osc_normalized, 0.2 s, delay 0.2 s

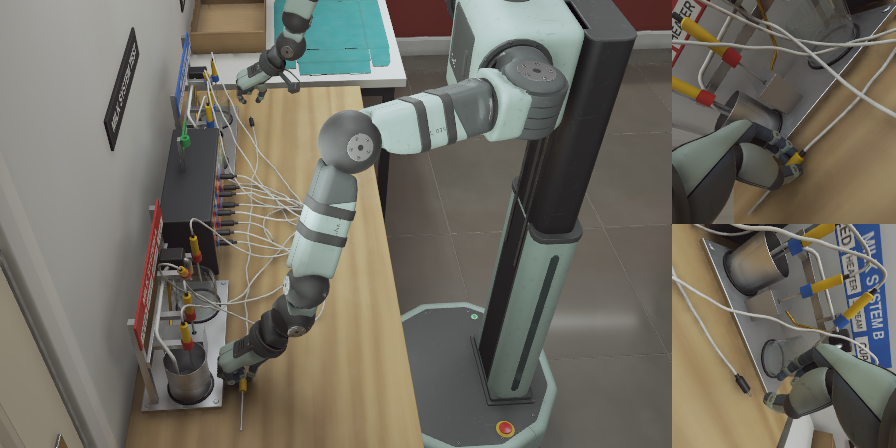R 538 -384 76, 5 -34 -94, 99 12 2, 11, tips 12 23 105, 13 56 105, 5 37 62, -8 34 55. L 543 394 13, -1 1 -100, -100 1 1, 7, tips 14 -28 104, 21 -48 106, 6 -48 105, -9 -36 47. Base. Camera 437 1113 1039, -6 -73 -68, -100 7 1

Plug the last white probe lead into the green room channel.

[0.007, -0.006, -0.136, 0.012, -0.011, 0.023, 0.72, 0.000, 0.000, 0.000, 0.000, 0.000, 0.000, 0.000, 0.000, 0.000, 0.000, 0.000, 0.000, 0.001, -0.002, 0.000, 0.000, 0.000, 0.000, 1.00, 0.000, 0.000, 0.000, 0.000, 0.000, 0.000, 0.000, 0.000, 0.000, 0.000, 0.000, 0.000, 0.000, 0.000, 0.000]
